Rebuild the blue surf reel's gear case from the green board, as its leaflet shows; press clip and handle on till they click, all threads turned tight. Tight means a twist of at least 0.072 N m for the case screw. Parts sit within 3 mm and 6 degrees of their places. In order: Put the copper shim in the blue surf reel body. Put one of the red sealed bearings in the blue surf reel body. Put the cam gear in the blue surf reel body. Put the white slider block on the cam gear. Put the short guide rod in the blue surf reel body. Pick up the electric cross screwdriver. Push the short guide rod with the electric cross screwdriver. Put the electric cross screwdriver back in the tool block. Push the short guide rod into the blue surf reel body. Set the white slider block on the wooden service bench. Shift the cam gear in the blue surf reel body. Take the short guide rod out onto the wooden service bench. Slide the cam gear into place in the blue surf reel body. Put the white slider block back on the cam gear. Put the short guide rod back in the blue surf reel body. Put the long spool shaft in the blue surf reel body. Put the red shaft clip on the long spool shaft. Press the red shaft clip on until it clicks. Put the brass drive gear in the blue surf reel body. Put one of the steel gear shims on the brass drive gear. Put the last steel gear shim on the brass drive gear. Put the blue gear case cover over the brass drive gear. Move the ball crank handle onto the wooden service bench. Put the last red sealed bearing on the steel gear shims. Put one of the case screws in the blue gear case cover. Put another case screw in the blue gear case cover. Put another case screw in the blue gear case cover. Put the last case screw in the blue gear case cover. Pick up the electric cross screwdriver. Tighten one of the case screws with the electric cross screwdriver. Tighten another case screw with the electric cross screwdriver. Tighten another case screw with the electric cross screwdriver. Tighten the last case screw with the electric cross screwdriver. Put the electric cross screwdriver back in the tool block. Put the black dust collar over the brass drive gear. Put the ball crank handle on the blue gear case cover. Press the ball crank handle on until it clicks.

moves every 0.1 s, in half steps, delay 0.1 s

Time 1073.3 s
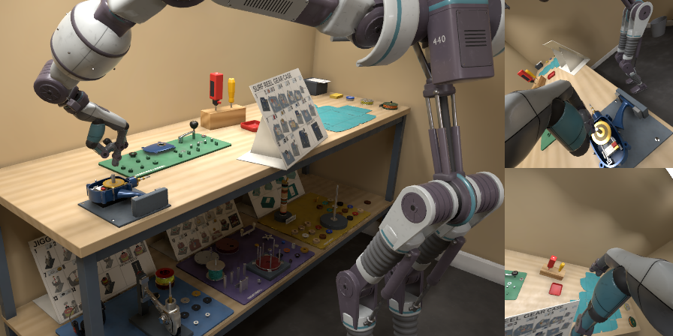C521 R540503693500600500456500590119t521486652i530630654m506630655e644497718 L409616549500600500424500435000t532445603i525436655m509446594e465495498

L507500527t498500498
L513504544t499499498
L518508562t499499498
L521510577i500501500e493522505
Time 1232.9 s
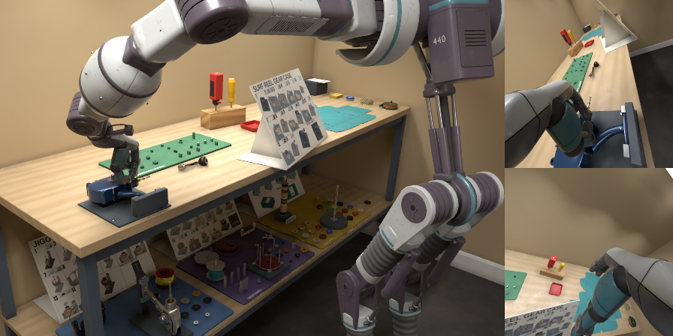C521 R540503693500600500456500590119t521486652i530630654m506630655e644497718 L421630547507600501482502402000t524454633i528432636m509445580e482509472

hold
Lt500501500i500499500
Lt500503500i499495500m500501504
Lt500506500i499492500m500500507
Lt500505500m500501509
Lt500502500m500500508
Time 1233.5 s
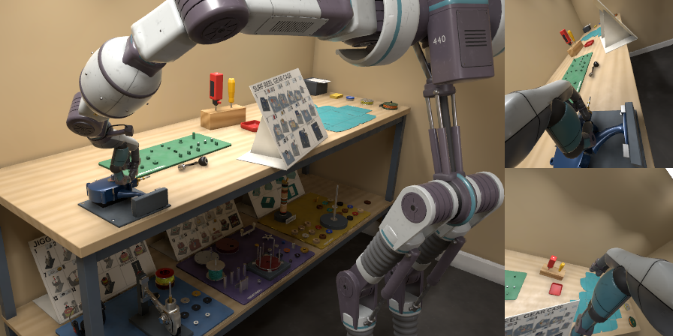C521 R540503693500600500456500590119t521486652i530630654m506630655e644497718 L421630547507600501482502402000t524457633i527427636m509446583e482509472

Lm500500506
Li500500499
L500494500
L500486500m500500501
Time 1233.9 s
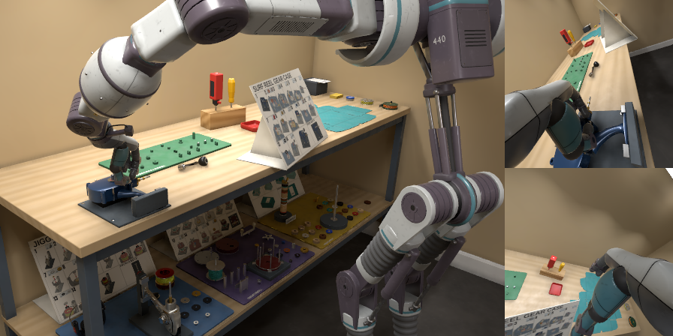C521 R540503693500600500456500590119t521486652i530630654m506630655e644497718 L421630547507600501482502402005t524460633i527423635m509446592e482509472

L500476500
L500466500
L502448500
L500436500
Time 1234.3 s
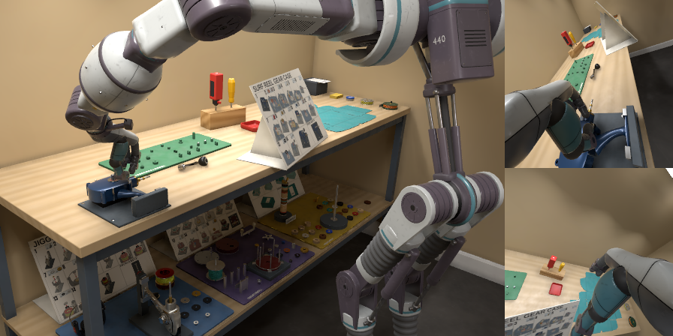C521 R540503693500600500456500590119t521486652i530630654m506630655e644497718 L421625547507600501482502402004t524460633i527424635m509446593e484507471

L500452500
L500480500
hold
hold
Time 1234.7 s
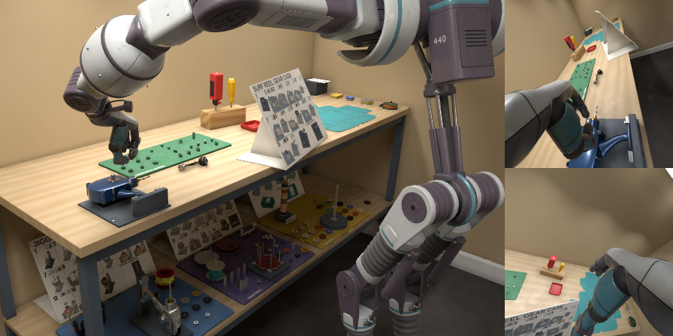C521 R540503693500600500456500590119t521486652i530630654m506630655e644497718 L421615547507600501482502402004t524460633i527424635m509446593e487504468

hold
hold
hold
hold
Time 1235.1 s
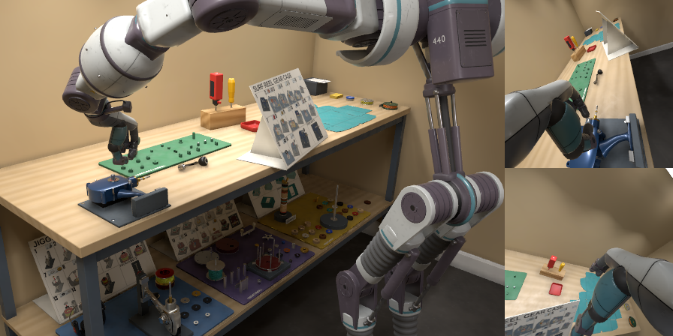C521 R540503693500600500456500590119t521486652i530630654m506630655e644497718 L421616547507600501482502402004t524460633i527424635m509446593e487504468

L501498506t500501500
L503498516
L508502533
L514504550
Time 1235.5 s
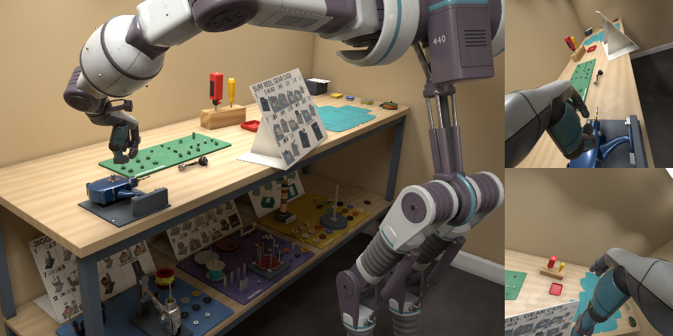C521 R540503693500600500456500590119t521486652i530630654m506630655e644497718 L421615549507600501482502402005t524460633i527424635m509446593e486504468

L518506572
L523508587
L525512597
L525512599
